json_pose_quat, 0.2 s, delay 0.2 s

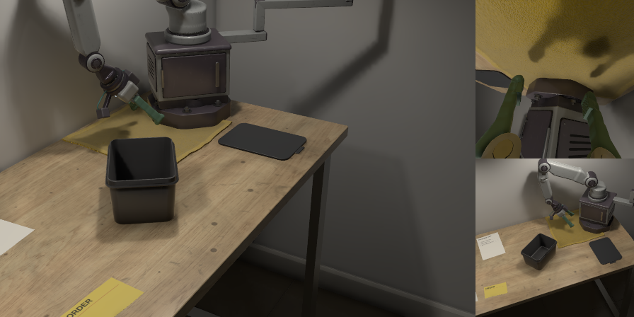R 104 -137 924, -24 60 -76, -92 -38 0, 100. Camera 1614 -361 1585, -84 27 -47, 29 96 2
{"arm": {"position": [0.104, -0.137, 0.924], "rotation": [0.192, -0.781, 0.522, 0.284], "gripper": 0.100}}

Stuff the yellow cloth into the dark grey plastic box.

{"arm": {"position": [0.105, -0.137, 0.898], "rotation": [0.192, -0.781, 0.521, 0.284]}}
